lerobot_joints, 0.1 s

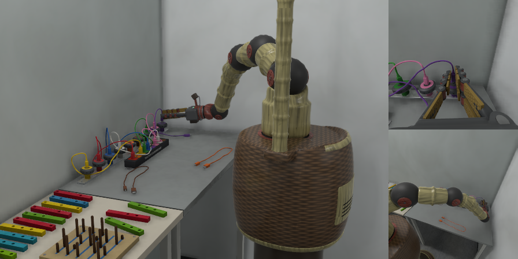R joints 43 75 19 47 111 63 37, 834 -445 91, 96 23 -15, 23 -97 1, 11. Torso joints 293. Base. Camera -595 1581 734, 51 -81 -28, -85 -53 0
{"j1.pos": 43.5, "j2.pos": 74.8, "j3.pos": 18.5, "j4.pos": 46.7, "j5.pos": 111.2, "j6.pos": 62.6, "j7.pos": 36.5, "grip.pos": 8, "t1.pos": 292.7, "forward.pos": 0.0, "left.pos": 0.0, "turn_left.pos": 0.0}

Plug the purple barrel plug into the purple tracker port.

{"j1.pos": 43.4, "j2.pos": 75.5, "j3.pos": 18.4, "j4.pos": 46.2, "j5.pos": 111.4, "j6.pos": 62.7, "j7.pos": 36.3, "grip.pos": 0, "t1.pos": 292.7, "forward.pos": 0.0, "left.pos": -0.1, "turn_left.pos": 0.0}
